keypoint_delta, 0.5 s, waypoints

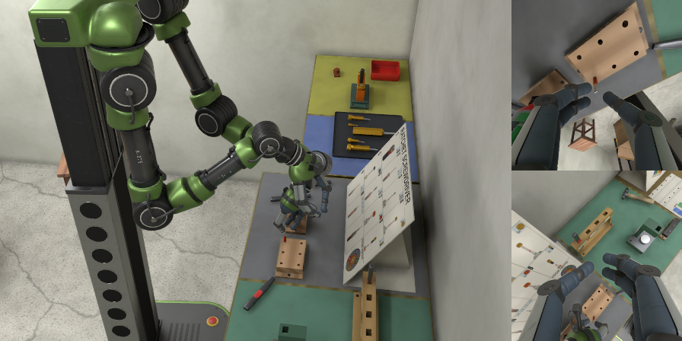R 148 1050 1158, 35 82 -46, -79 0 -61, 11, tips 0 -12 146, 12 17 146, -12 14 146. L 73 1269 1325, -16 98 8, -73 -6 -68, 16, tips 0 18 145, 12 -16 146, -12 -16 146. Base. Camera 2223, -1 62 78, 100 2 0

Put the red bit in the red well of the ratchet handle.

Rt500500500i500500500 L500521500496499496503500502t500501501i500499501m500499501 B500500500
